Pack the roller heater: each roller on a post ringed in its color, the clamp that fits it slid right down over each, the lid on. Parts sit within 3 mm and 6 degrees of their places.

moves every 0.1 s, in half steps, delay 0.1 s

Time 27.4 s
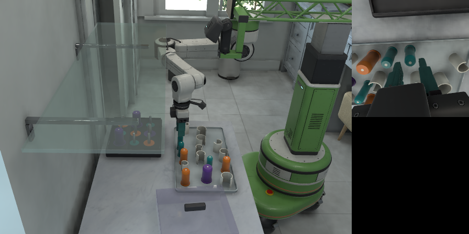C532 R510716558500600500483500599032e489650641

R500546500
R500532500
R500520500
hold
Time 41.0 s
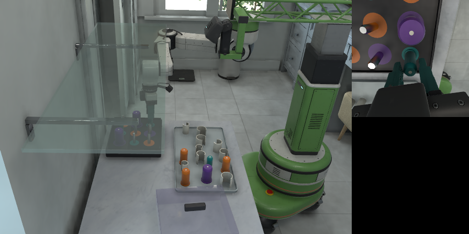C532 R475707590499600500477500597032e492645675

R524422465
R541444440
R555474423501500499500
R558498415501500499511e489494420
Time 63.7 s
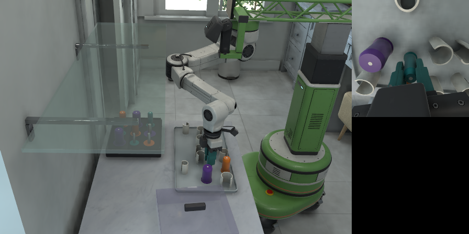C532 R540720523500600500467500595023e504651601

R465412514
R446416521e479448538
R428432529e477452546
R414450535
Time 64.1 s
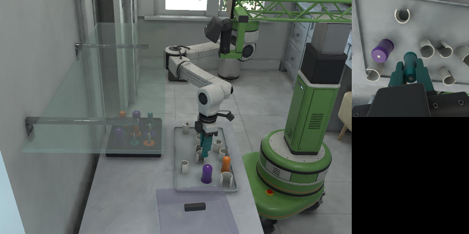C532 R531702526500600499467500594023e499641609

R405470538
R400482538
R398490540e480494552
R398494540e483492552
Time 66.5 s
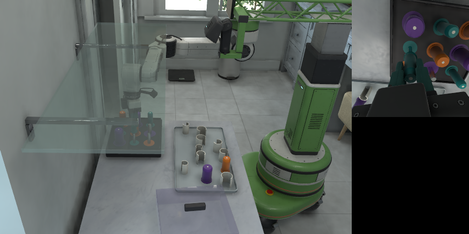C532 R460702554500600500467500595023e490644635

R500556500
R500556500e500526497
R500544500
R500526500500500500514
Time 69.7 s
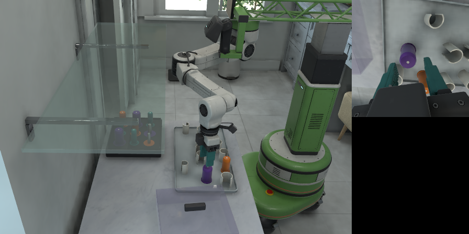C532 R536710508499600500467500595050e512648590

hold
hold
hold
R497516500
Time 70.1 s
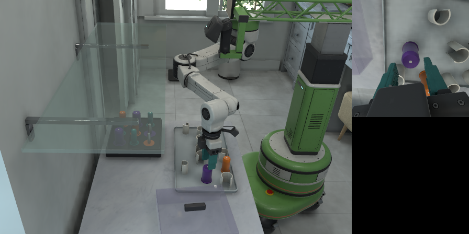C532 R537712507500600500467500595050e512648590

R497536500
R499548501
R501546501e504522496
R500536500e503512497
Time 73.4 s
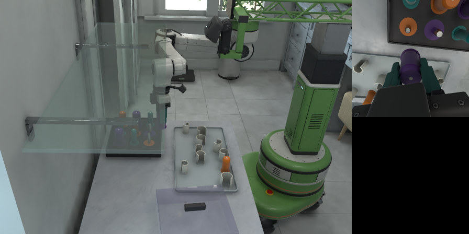C532 R486694562500600500467500595037e489637650

R451498553
R464510540
R478520524
R491518510
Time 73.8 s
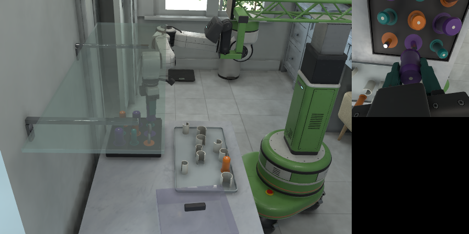C532 R476695572500600500467500595037e489639658

R499510501
hold
hold
hold
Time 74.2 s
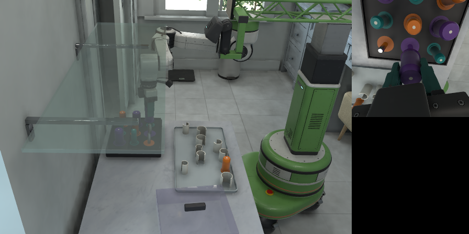C532 R476697572500600500467500595037e489640658

R500512500
R500528500
R500536500
R500538500e496518502
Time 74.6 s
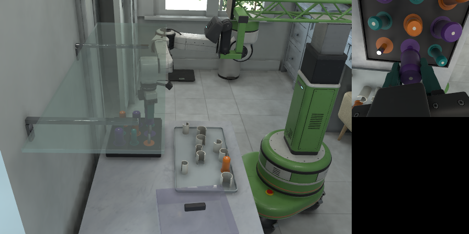C532 R476702572500600500467500595037e489643658

R500548500e499522501
R500558500
R500552500
R500536500500500500514
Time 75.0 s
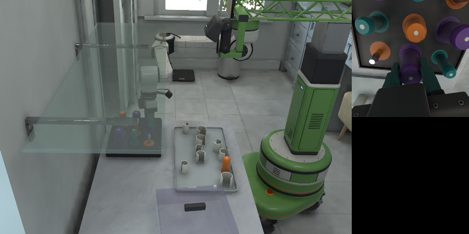C532 R476713572500600500467500595037e489649658

R500518500500500500509
hold
hold
hold
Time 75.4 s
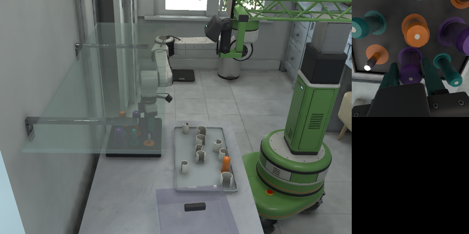C532 R475715572500600500467500595046e489650657

hold
R500496500
R501478501
R501456501e499470501
R504430498
R512414492
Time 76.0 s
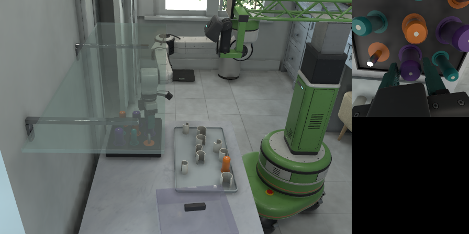C532 R476709573500600500467500595046e489645658

R539420476
R565442459500498500500e501462466
R583470448e501476455
R590492446500498500497e502490445
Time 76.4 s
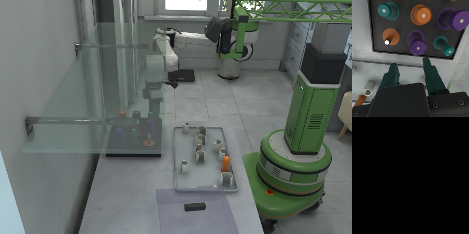C532 R485694566499600500467500594046e489638651

R592510443e503500440
R592518443e505506432
R591520442499498499500e508506429
R592520443
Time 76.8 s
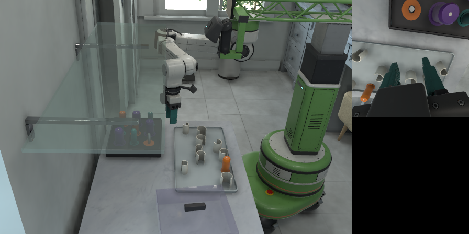C532 R505696554499600500466500594043e490638638

R592520443500498500500
R592520443500498500500
R591518442500498500500
R591518442e530506417
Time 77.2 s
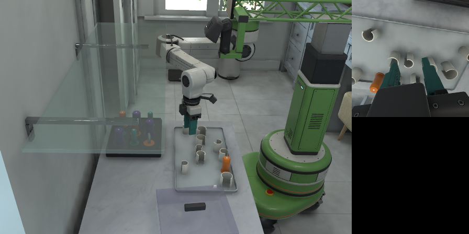C532 R524701542499600500464500593043e494641621

R592520443499498499500
R591520445499496499500
R585520448
R580518451e542512430
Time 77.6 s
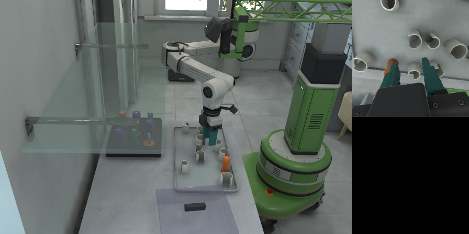C532 R544705530500600500463500593043e502644603

R563520460e537506445
R547524470
R529522483
R514516491
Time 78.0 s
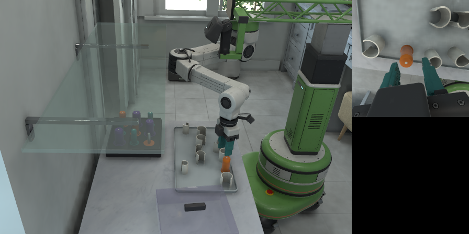C532 R556710522500600500463500593043e509646594

R504510498
hold
hold
hold
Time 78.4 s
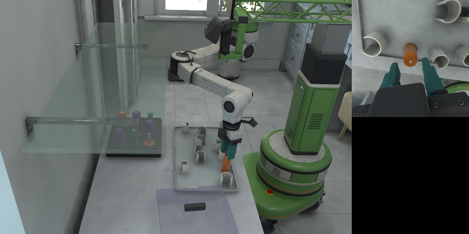C532 R557712522500600500463500593043e509647594

R500518500
R499536499
R500548500
R500548500
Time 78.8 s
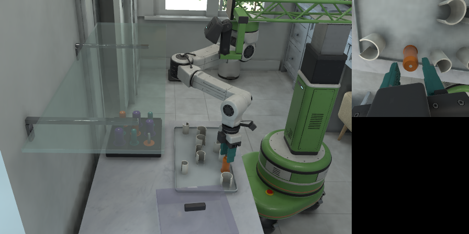C532 R557718522500600500462500593043e509651594

R500538500
R500522500
R500510500
hold
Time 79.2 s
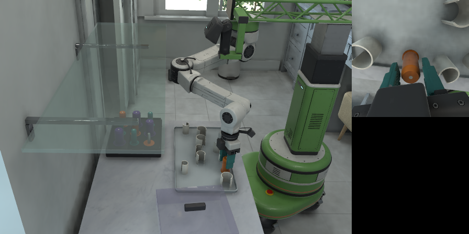C532 R557724522500600500462500593043e509655594

hold
R501498501500500500460
R501498501500500500460
R500498500500500500460
R500500500500500500460
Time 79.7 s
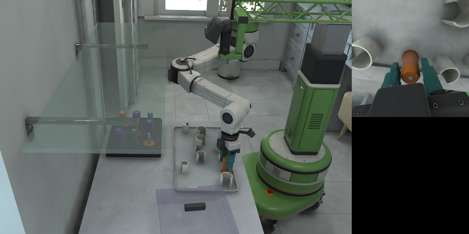C532 R557724522500600500462500593031e509655594

R500500500
hold
R500496500e500490500
R496478502
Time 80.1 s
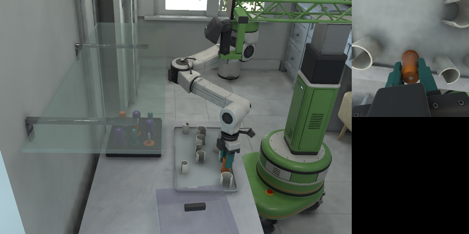C532 R557723522500600500462500593030e509654594

R490456505
R468438514
R444428522
R422436532
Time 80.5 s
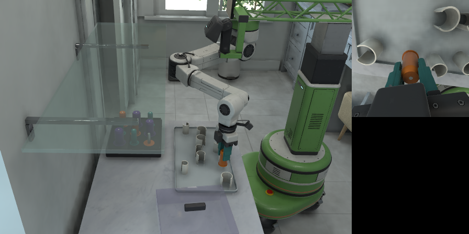C532 R550712524500600499462501593030e505648599

R408450538e460466564
R400464541e462472568
R396472543e465480571
R396478543e470484568
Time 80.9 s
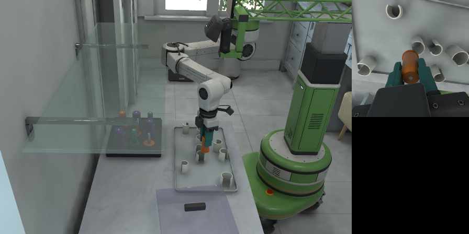C532 R530703533500600500462500593030e497642613

R396478543e475486566
R396480543e479490562
R394480544e482490562
R394478542e486490557
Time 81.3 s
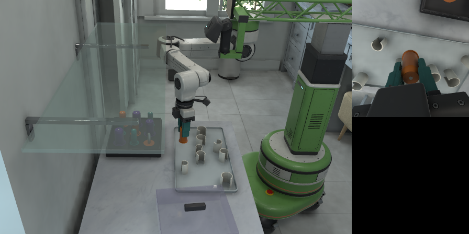C532 R507699542500600500462500593030e492640627

R394478542e489492547
R400478541e492490544
R407482540
R419490532
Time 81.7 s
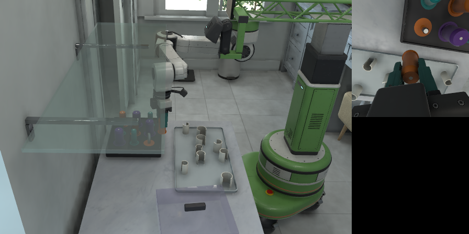C532 R486695551501600500462500593030e490638637

R436500526
R461508516
R482514508
R494510503
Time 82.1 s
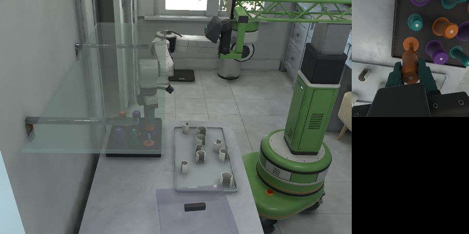C532 R477696554501600500462500593030e490640640

hold
hold
hold
R500514500
R500528500
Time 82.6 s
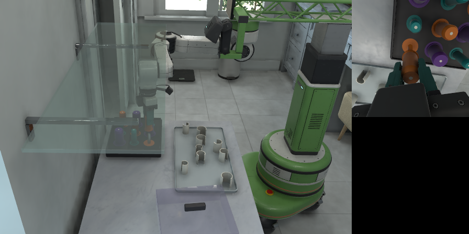C532 R476697555500600500462500593030e490641640

R500538500e499516499
R501538499e500514503
R500548500e499524499
R500558500e500534503
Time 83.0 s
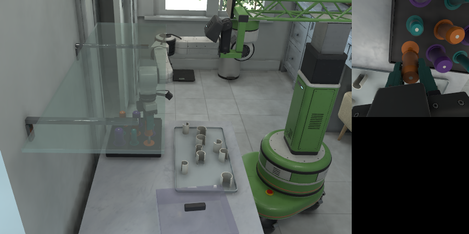C532 R476705554500600500462500593030e490645640

R500550500e500524497
R500540500500500500515e497522500
R500516500499500501509
hold
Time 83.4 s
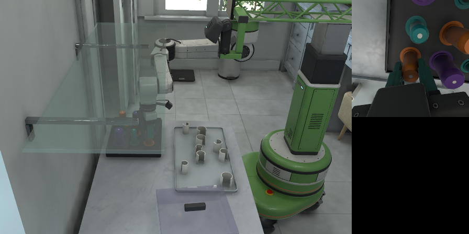C532 R476714554500600500462500593030e490649640

hold
hold
hold
R500494500
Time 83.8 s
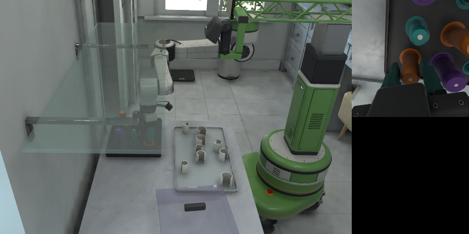C532 R476715554500600500462500593039e490650640

R500476500
R503454500
R506428497
R514416488e502452486
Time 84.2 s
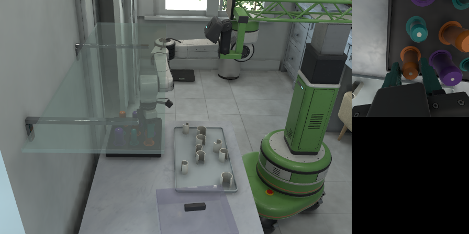C532 R476709554500600500462500593039e489645640

R539442463e507460463
R565486438
R580518424501502499500
R580528424501504499504
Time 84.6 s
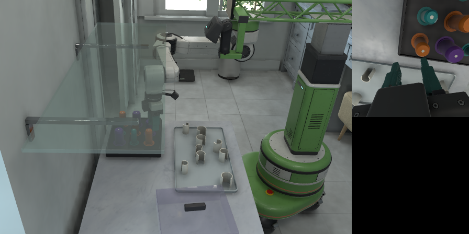C532 R486700545500600500463500593039e492641629

R579536426500504500500
R576536426500504500500e526518424
R575534427500504500500e529516424
R571534432e532518432
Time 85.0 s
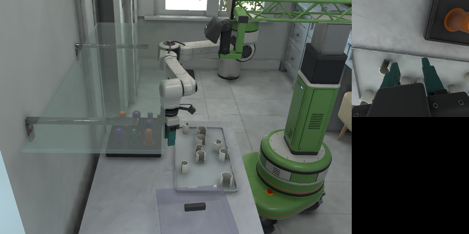C532 R503707529500600500466500594043e497646613

R558534445499502501500e529518445
R545532460
R524526476
R512520490
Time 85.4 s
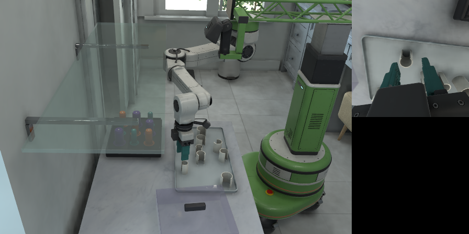C532 R514714518500600500467500594043e502649603

R503510497
hold
hold
hold
R500514500
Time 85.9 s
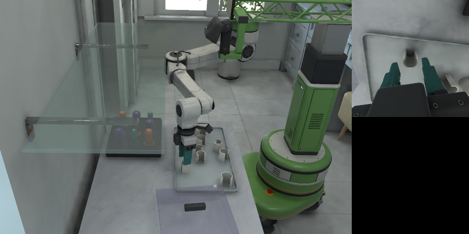C532 R515716518500600500467500594043e503650603

R501530501
R501538501
R500536500
R500528500
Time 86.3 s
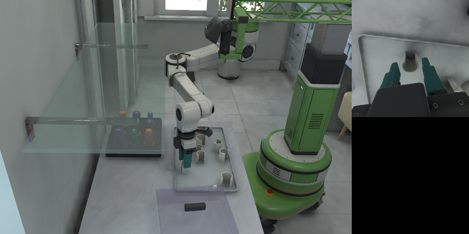C532 R515722518500600500467500594043e503655603

R501518501
R500506500
hold
hold
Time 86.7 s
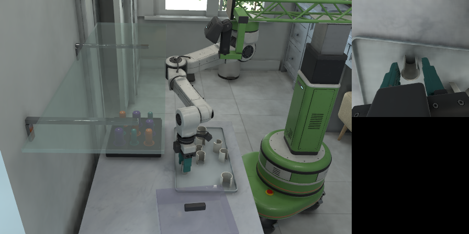C532 R515726518500600500467500594043e503656603

R500500500500500500460
R500500500500500500460
R500500500500500500460
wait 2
R501498501500500500466
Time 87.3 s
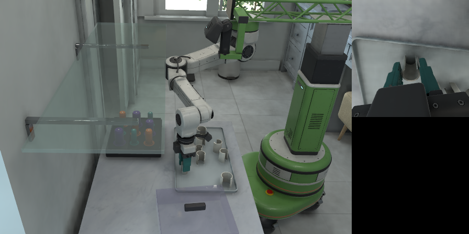C532 R515726518500600500467500594030e503656603

hold
hold
R500496500
R499480501e499482499
R494458503e495468506
